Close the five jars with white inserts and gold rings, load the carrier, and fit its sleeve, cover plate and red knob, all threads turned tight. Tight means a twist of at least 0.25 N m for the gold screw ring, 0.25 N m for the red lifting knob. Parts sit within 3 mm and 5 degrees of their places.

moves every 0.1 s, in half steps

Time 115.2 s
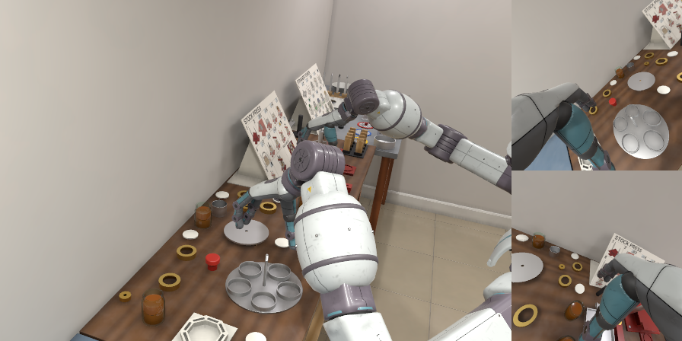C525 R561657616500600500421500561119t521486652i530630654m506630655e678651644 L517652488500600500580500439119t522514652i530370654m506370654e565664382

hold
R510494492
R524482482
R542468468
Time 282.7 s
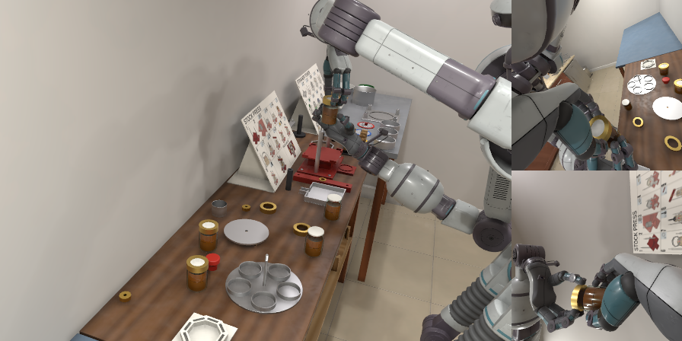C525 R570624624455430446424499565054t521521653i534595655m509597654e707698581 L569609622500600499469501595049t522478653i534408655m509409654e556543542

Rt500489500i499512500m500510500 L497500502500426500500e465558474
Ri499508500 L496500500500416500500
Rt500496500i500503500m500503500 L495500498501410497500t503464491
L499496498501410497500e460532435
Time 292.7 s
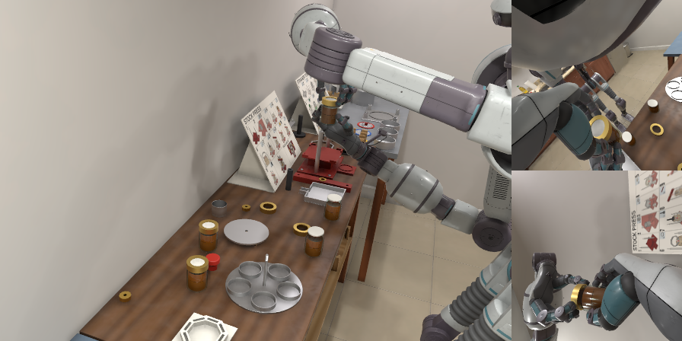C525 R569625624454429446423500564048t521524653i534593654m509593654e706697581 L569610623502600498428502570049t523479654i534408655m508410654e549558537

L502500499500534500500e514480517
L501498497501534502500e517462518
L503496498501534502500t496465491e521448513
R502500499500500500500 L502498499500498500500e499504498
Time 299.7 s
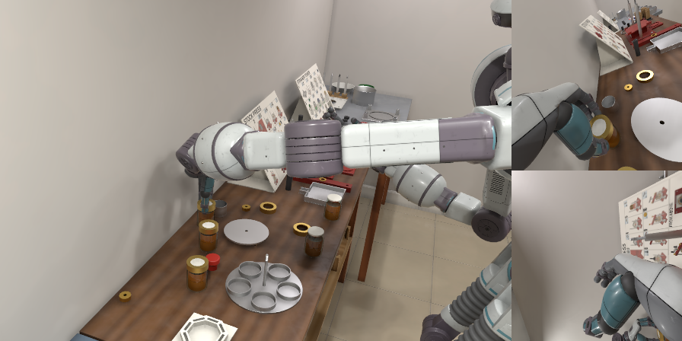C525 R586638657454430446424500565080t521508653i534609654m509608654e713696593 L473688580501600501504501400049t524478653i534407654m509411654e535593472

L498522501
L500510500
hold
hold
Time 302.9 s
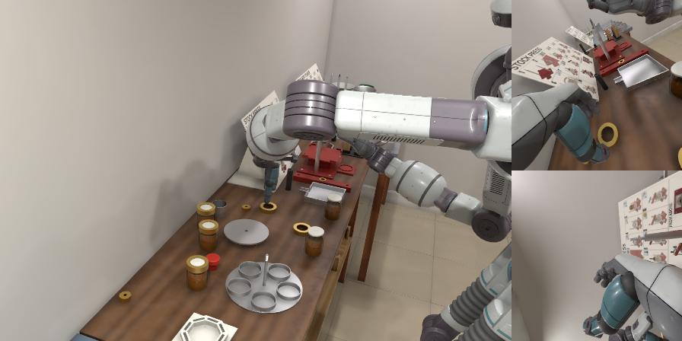C525 R586638657454429446424500565080t521508653i534609654m509608654e712696593 L525694615500600500487500401070t521487653i534397654m509397654e534581496

L503536501500500500500
L502520499
L501508502
hold
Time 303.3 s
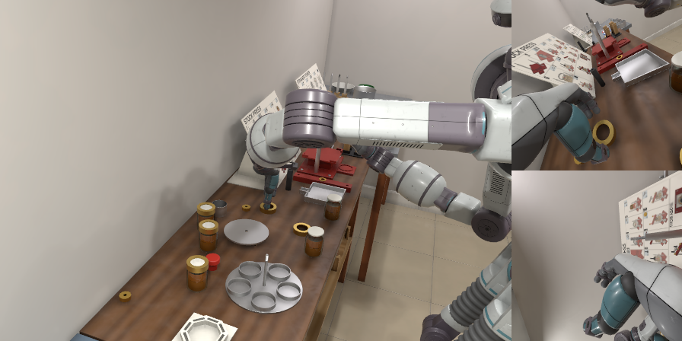C525 R586638657454430446424500565080t521508653i534609654m509608654e712696593 L525701616500600500487500401070t521487653i534397654m509397654e535585497

hold
hold
hold
hold
L501504497
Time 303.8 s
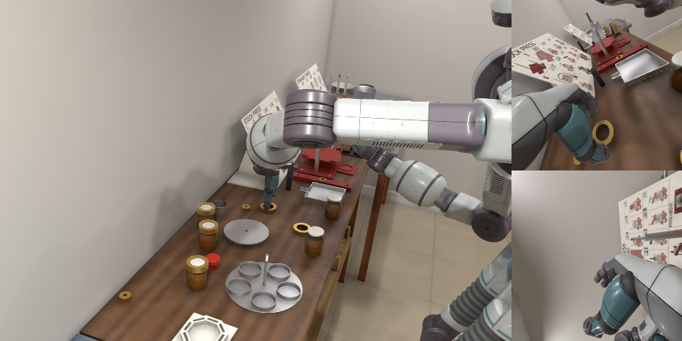C525 R586638657454430446424500565080t521508653i534609654m509608654e712696593 L525701616500600500487500401070t521487653i534397654m509397654e535585497

L501508497
L501512497
L500512500
L501512502
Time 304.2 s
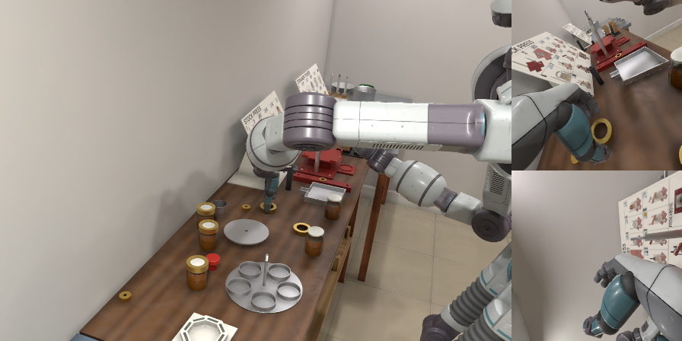C525 R586638657454430446424500565080t521508653i534609654m509608654e712696593 L526703615500600500487500401070t521487653i534397654m509397654e535587497

L501510502
L500510500
L499512498
L499512498
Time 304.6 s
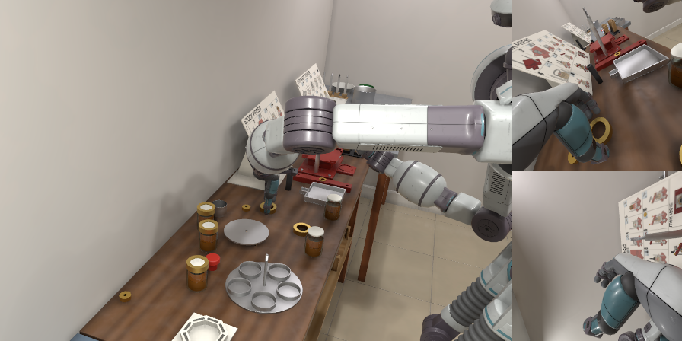C525 R586638657454430446424500565080t521508653i534609654m509608654e712696593 L526706615500600500487500401070t521487653i534397654m509397654e535589497

L500510500
L500510500
L500512500
L500512500e501502506
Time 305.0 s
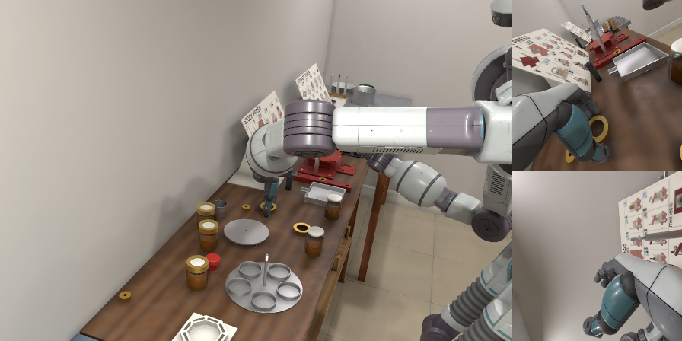C525 R586638657454430446424500565080t521508653i534609654m509608654e712696593 L526708615500600500487500401071t521488653i534397654m509397654e535591497

L500510500
L500500500e500504496
Lt500499500m500500501
hold
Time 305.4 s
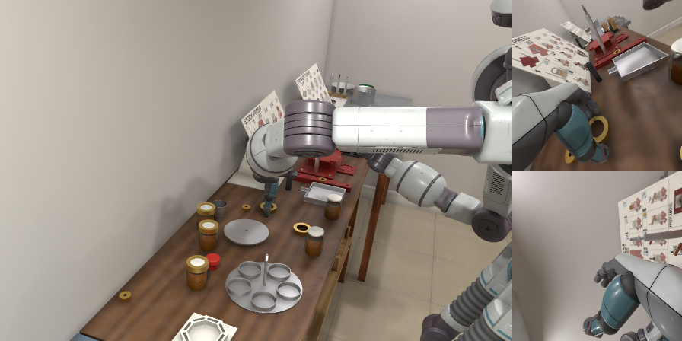C525 R586638657454430446424500565080t521508653i534609654m509608654e713696593 L526708615500600500487500401070t521488653i534397654m509397654e535591497

hold
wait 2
Lt500497500i500503500m500503500
Lt500494500i500507500m500507500
Lt500491500i500510500m500510500
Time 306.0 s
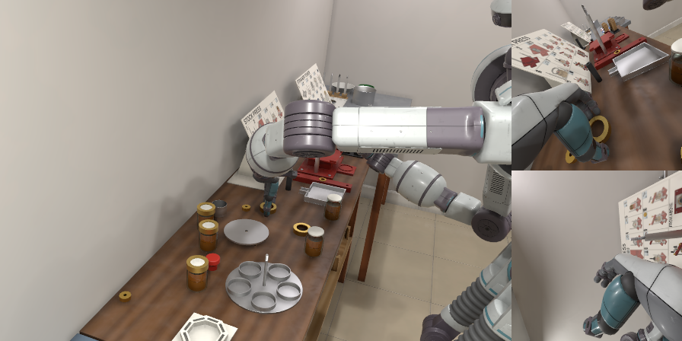C525 R586638657454430446424500565080t521508653i534609654m509608654e712696593 L526708615500600500487500401065t521485653i533400654m509399655e535591497

Lt500489500i500511500m500512500
Lt500489500i500506500m500506500
Lt500501500i500499500m500501500
Lt501493498i500503499m500504498
Lt501483497i499509499m500509497
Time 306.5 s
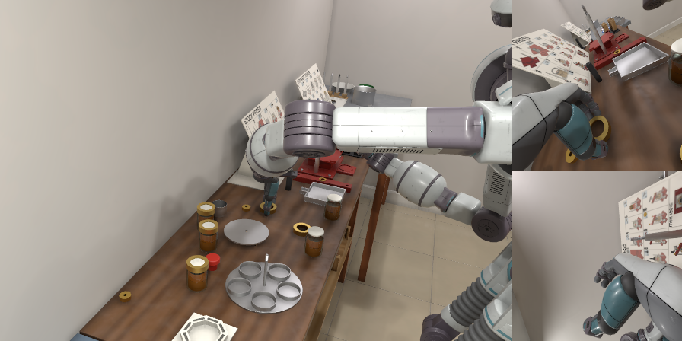C525 R586638657454430446424500565080t521508653i534609654m509608654e712696593 L526708615500600500487500401054t521480653i534406654m509407655e535591497

Lt502474495i499513498m500512496
hold
L502486499t502474495i499514498m499514497
L501456497
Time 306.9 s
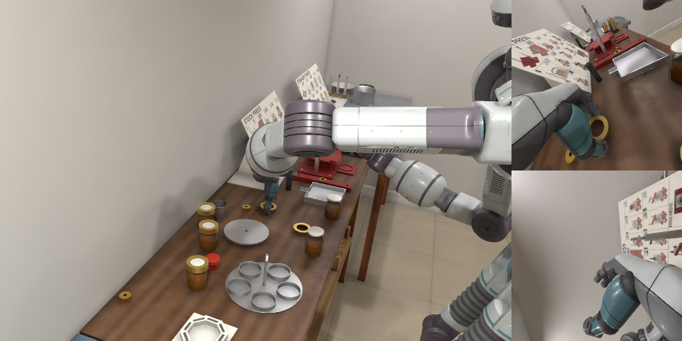C525 R586638657454430446424500565080t521508653i534609654m509608654e712696593 L526707615500600500487500401050t521478653i534408655m509408654e535590497

L505420488500502500500e494434476
L515392469500506500500e494414456
L531390444500510500500e495412429
L541404418500514500500e499426407
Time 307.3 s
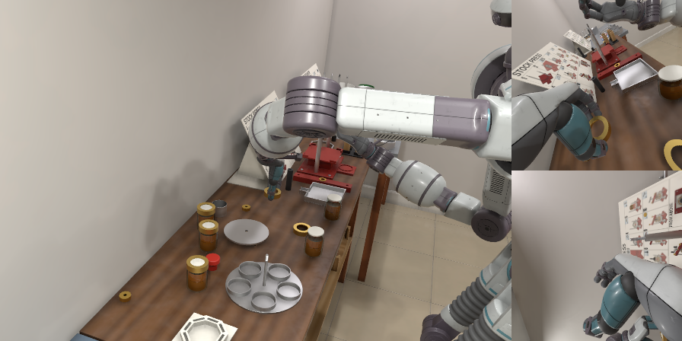C525 R586638658454430446424500565080t521508653i534609654m509608654e712696593 L529687609499600500483500401050t521479653i534409655m508408655e534574488

L552430396499518498500e502450392
L557450384499520498500e508468382
L561468379498520497500e513484379
L562476377498520497500e518492380
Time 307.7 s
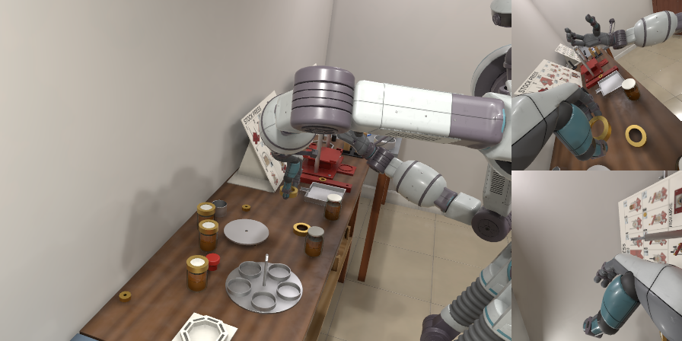C525 R586638657454430446424500565080t521508653i534609654m509608654e712696593 L540676587499600501471500404050t521479653i534409655m508408655e536565465

L562482377498520497500e524498379
L564486376497522499500e530504381
L553490393497520499500e531506398
L538504424498514497500e521512431
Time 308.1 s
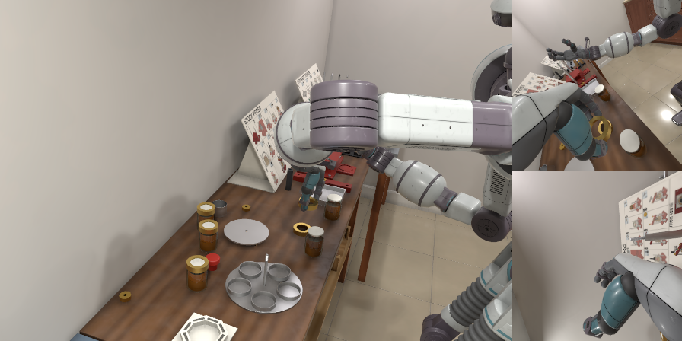C525 R586638657454430446424500565080t521508653i534609654m509608654e712696593 L553672563499600501457500410050t521479653i534409655m508409655e542564441

L520510457498508497500
L511512478
L504506491
hold
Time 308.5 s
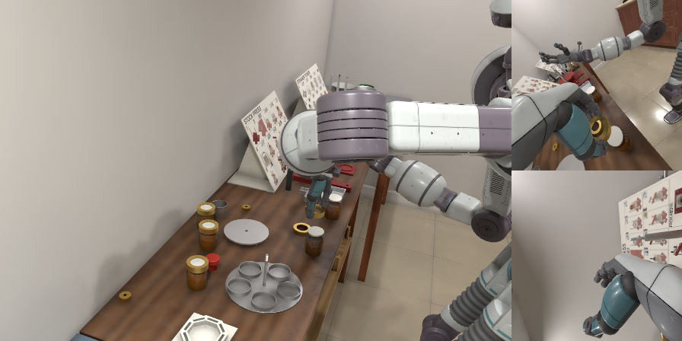C525 R586638657454430446424500565080t521508653i534609654m509608654e712696593 L556674557500600500454500411050t521479653i534409655m508409655e544566435

hold
hold
hold
Lt503473494i498513497
hold
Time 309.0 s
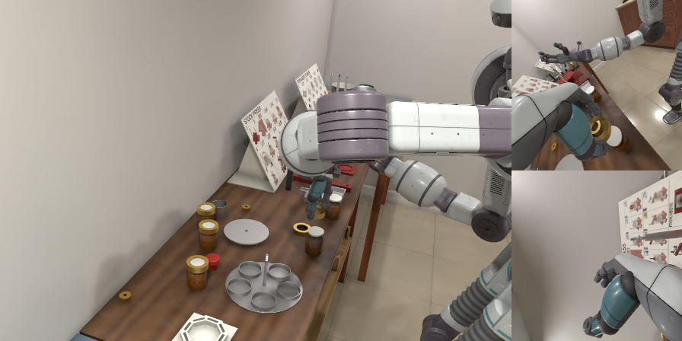C525 R586638657454430446424500565080t521508653i534609654m509608654e712696593 L556674556500600500454500411050t521479653i534409655m508408655e544566435

hold
L506518494
L511538491501500497500
L511560491
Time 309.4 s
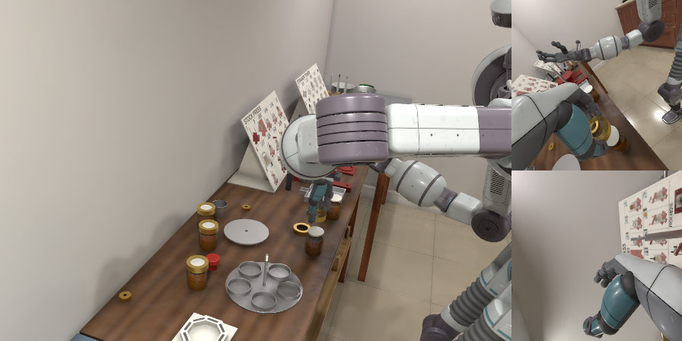C525 R586638657454430446424500565080t521508653i534609654m509608654e712696593 L558678555501600500454500411050t521478653i534408655m508408655e543568435

L506566494501500497500e497560499
L503560496e498556501
L501546497
L500522500
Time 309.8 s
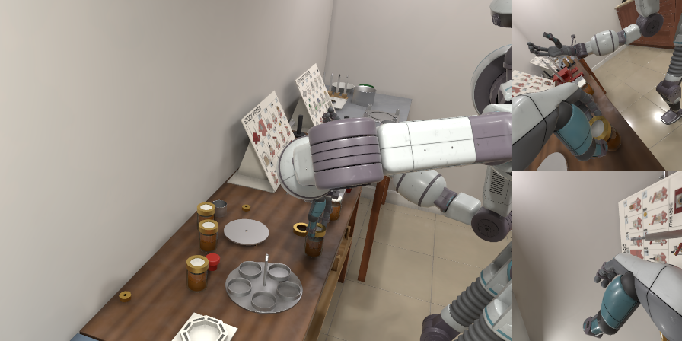C525 R586638657454430446424500565080t521508653i534609654m509608654e712696593 L558690555502600500454501411050t521478653i534408655m508408655e543578436

L500508500
hold
hold
L500508500
L500510500498506501500
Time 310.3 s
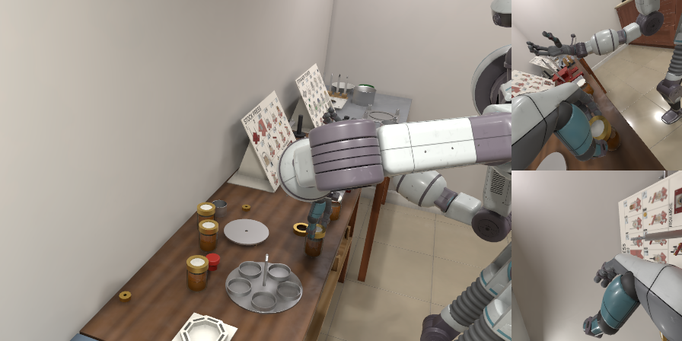C525 R586638657454430446424500565080t521508653i534609654m509608654e712696593 L558690555502600500454501411049t521479653i534409654m508409654e543579436

L500510500498530501500
L500510500499558498500
L500510500499578498500e484544550
L501510502499588498500e476528573
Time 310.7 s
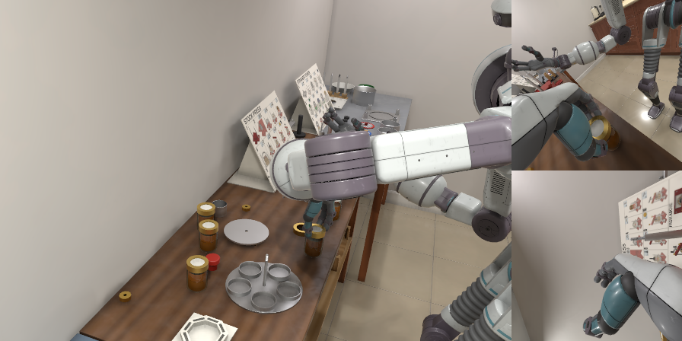C525 R586638657454430446424500565080t521508653i534609654m509608654e713696593 L558690555502600500426501432049t522479653i534409654m508409654e541585441

L503508501499590498500e475518587
L503508501497592499500e476512593
L503508501498592501500e479506598
L503508501498592501500e482500599
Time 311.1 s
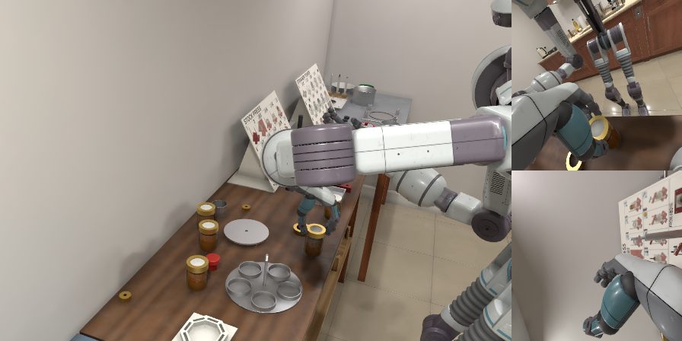C525 R586638657454430446424500565080t521508653i534609654m509608654e712696593 L559690555501600499400501490049t522479653i534409654m508409654e536588458

L503508501498592501500e486496599
L503508501498592501500e490492597
L503508501498590501500e493488591
L503508501497590502500e496486587
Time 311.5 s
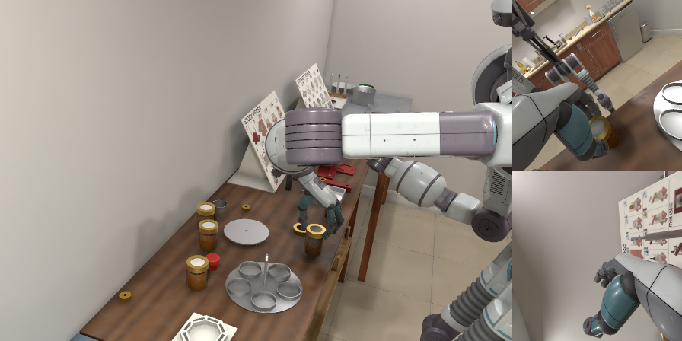C525 R586638657454430446424500565080t521508653i534609654m509608654e712696593 L559690555500600499411501545049t523479653i534409654m508409654e534586475

L503508501497592502500e499484581
L502508499498592501500t500473495e501482572
L502508499498592501500e503478563
L502508499498590501500e503476555
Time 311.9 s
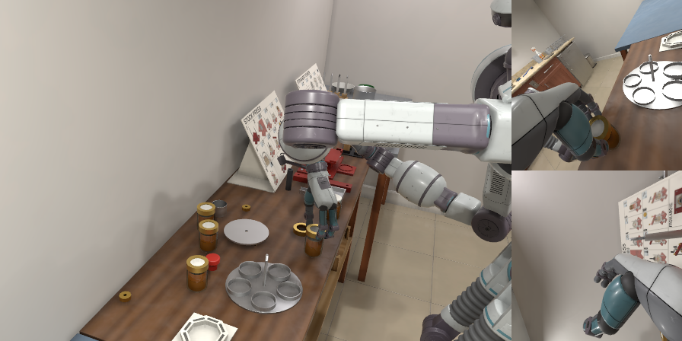C525 R586638657454429446424500565080t521508653i534609654m509608654e712696593 L559691554499600499464501593049t523479653i534409654m508409654e534581489

L502508499498584501500e505474545
L502508499498572501500e504478532
L502508499498544501500e502488520
hold
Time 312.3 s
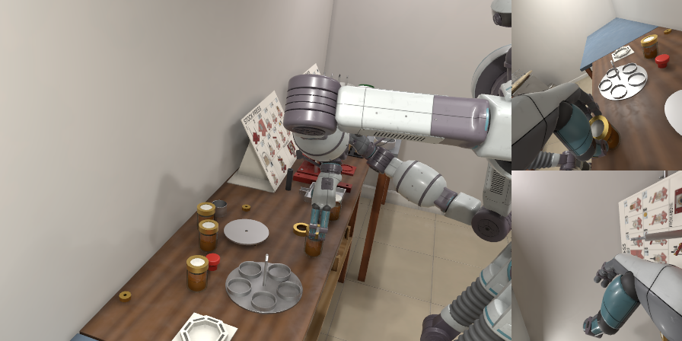C525 R586638657454429446424500565080t521508653i534609654m509608654e712696593 L559691555498600499510501600049t522479653i534409654m508409654e534576495

L502508499500504500500
hold
hold
L503502498
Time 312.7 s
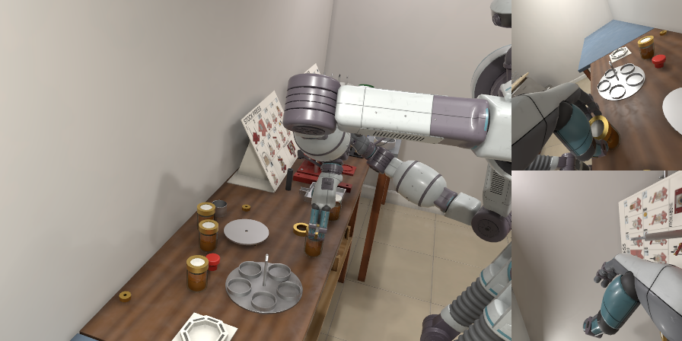C525 R586638657454430446424500565080t521508653i534609654m509608654e712696593 L559691554498600499513501599049t522479653i534409654m508409654e534576495

L502492499
L502466499
L500438500500494500500
L499424503500468500500e502458478
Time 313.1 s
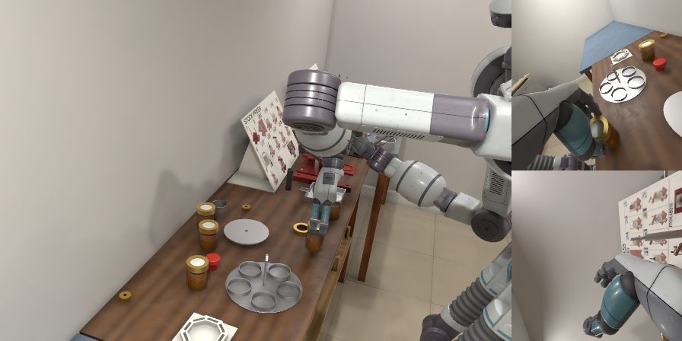C525 R586638657454430446424500565080t521508653i534609654m509608654e712696593 L559684555498600499512501599050t521479653i534409654m508409655e534573494

L498428505500440500500e500472475
L495436512500422500500e499486469
L495448512499416498500e498496463
L492452511499414498500e498496455
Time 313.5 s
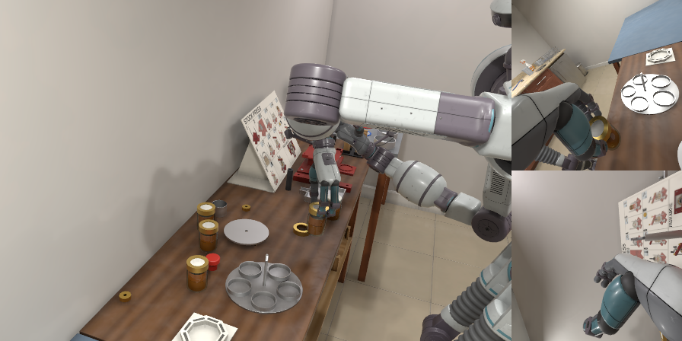C525 R586638657454430446424500565080t521508653i534609654m509608654e712696593 L558672556498600499470501595050t521479653i534409654m508409655e534568487

L494456510499414498500e499496448
L496456509502414499500e499496441
L496456509502414499500e503492435
L496458509501414497500e504492429
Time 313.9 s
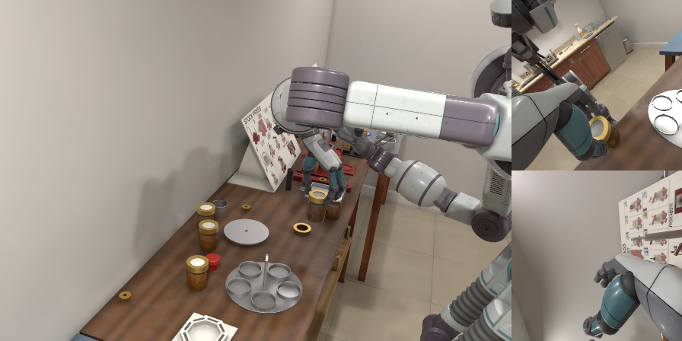C525 R586638657454430446424500565080t521508653i534609654m509608654e713696593 L557662558499600498416500554050t521479653i534409654m508409655e534567476

L494456510501414497500e508486427
L494458510502412499500t503473495e511486421
L494456510502412499500e514484414
L496458509502414499500e518478417
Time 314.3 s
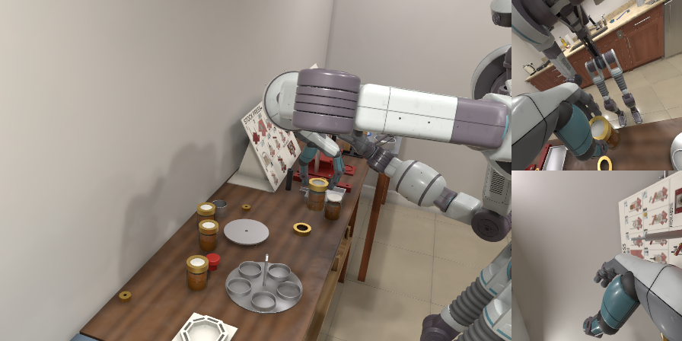C525 R586638657454430446424500565080t521508653i534609654m509608654e712696593 L556653560500600497400500495050t521479653i534409654m508409655e537563461

L496460509502414499500e521476415
L497456511502414499500e527466417
L496458509502414499500e530460422
L496458509503414501500e534448426
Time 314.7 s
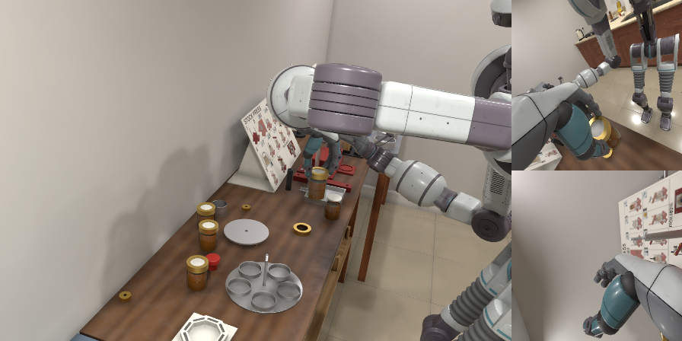C525 R586638657454430446424500565080t521508653i534609654m509608654e712696593 L555644563502600498421500439050t521479653i534409654m508409655e542556445

L496460509503414501500e537438438
L497458511503418501500e539418460
L497460511502424499500e541398484
L499466510503436501500e542390502
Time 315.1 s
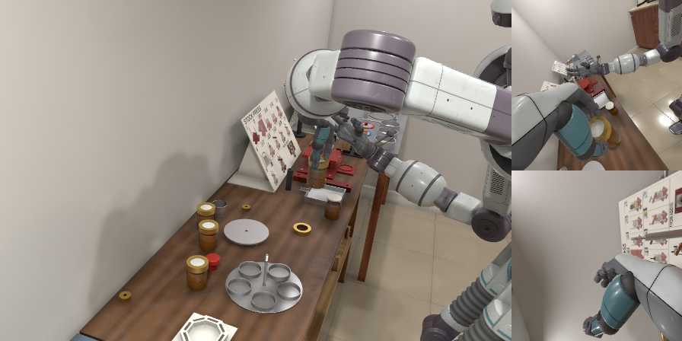C525 R586638657454430446424500565080t521508653i534609654m509608654e712696593 L555638564502600499462500408050t521479653i534409654m508409655e549539437

Re500500500 L499474507503446501500t504473495m500513496e543388520
L498476505501454502500e546384538
L497484504500456500500e549386555
R497494495 L497474506501462502500e556382560
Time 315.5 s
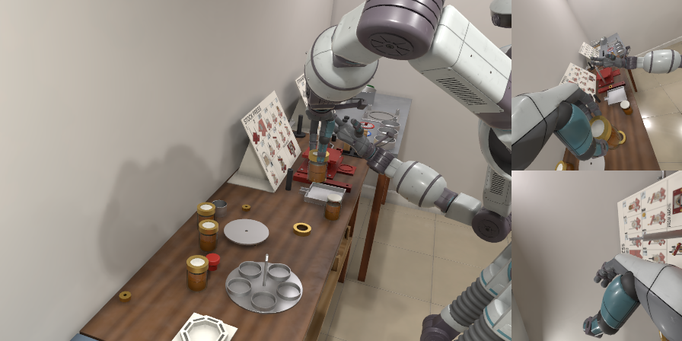C525 R586638657454430446424500565080t521508653i534609654m509608654e713696593 L554632566502600501503501400050t522479653i534408654m508409655e558517444

R495496487500498500500 L500480504501468502500e550404557
R492500482 L501488502498472501500e530448534
R491496480500498500500 L499486503500472500500e510488501
R490496478 L497486502500470500500e492522473
